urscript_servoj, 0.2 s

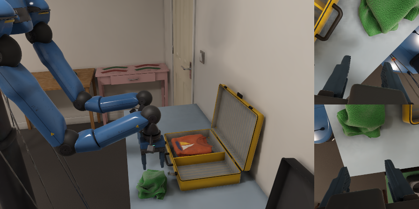R joints -2 16 94 0 -110 -88, 525 -201 202, -1 0 -100, 100 0 -1, 61. L joints -23 21 82 1 -103 -40, 524 26 179, -1 -1 -100, -89 -46 2, 54. Torso joints 809. Base. Camera 430 -1032 831, 13 91 -40, 99 -16 -4
servoj([-0.0325, 0.2760, 1.6356, -0.0005, -1.9173, -1.5374]) # right
rq_move(89) # right
servoj([-0.3954, 0.3696, 1.4232, 0.0167, -1.7968, -0.6975]) # left
rq_move(108) # left
set_torso([0.809])
set_base([0.000, 0.000, 0.0000])

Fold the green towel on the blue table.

servoj([-0.3991, 0.3692, 1.3977, 0.0171, -1.7685, -0.5370]) # left
rq_move(119) # left
set_base([0.000, 0.000, -0.0001])
